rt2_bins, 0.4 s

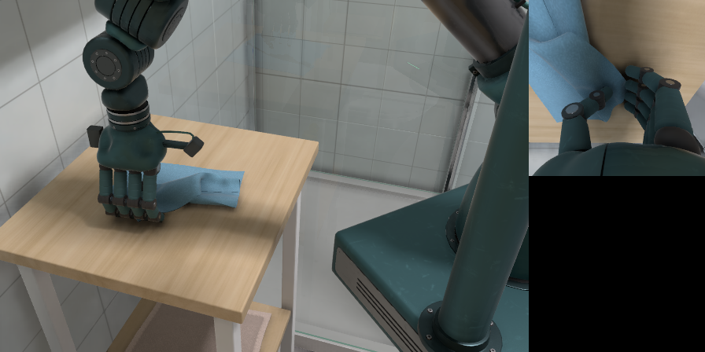R 381 414 17, -3 2 -100, -78 62 4, 18, tips 0 -16 141, 35 20 146, 12 20 146, -12 20 146, -35 20 146. Camera -292 533 543, 72 -36 -59, -45 -89 -1

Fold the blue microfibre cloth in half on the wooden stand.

0 132 126 126 128 128 128 251 128 131 128 128 125 128 128 125 128 128 125 128 128 125 128
